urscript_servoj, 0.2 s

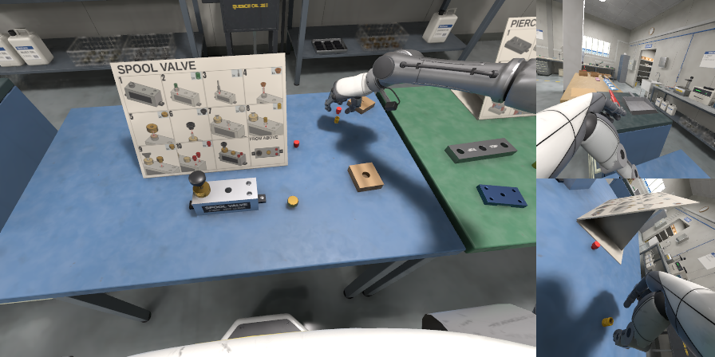R joints 68 62 -79 84 107 -31 -56, 759 -304 54, 35 -6 -93, 28 96 4, 26, tips 14 21 134, 16 80 135, 7 47 80, -11 43 72. L joints -29 80 58 144 -135 98 -57, 412 514 330, 75 6 -66, -7 -98 -18, 104, tips 9 10 133, 25 -112 135, 6 -113 135, -11 -113 131. Torso joints 738. Base. Head -6 54. Camera 127 -7 577, 58 -6 -81, -10 -100 0
servoj([1.1837, 1.0897, -1.3794, 1.4742, 1.8739, -0.5457, -0.9857]) # right
rq_move(191) # right
set_thumb([0.014, 0.021, 0.134]) # right
set_index([0.016, 0.080, 0.135]) # right
set_middle([0.007, 0.047, 0.080]) # right
set_ring([-0.011, 0.043, 0.072]) # right
servoj([-0.5080, 1.4010, 1.0161, 2.5113, -2.3584, 1.7140, -1.0035]) # left
rq_move(0) # left
set_thumb([0.009, 0.010, 0.133]) # left
set_index([0.025, -0.112, 0.135]) # left
set_middle([0.006, -0.113, 0.135]) # left
set_ring([-0.011, -0.113, 0.131]) # left
set_torso([0.738])
set_base([0.000, 0.000, 0.0000])
set_head([-0.0999, 0.9418])

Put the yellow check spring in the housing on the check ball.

servoj([1.1693, 1.0713, -1.3976, 1.4520, 1.8889, -0.5193, -1.0149]) # right
rq_move(206) # right
set_thumb([0.015, 0.026, 0.134]) # right
set_index([0.016, 0.076, 0.135]) # right
set_ring([-0.011, 0.044, 0.071]) # right
servoj([-0.5084, 1.4007, 1.0137, 2.5116, -2.3603, 1.7129, -1.0025]) # left
set_head([-0.0972, 0.9413])
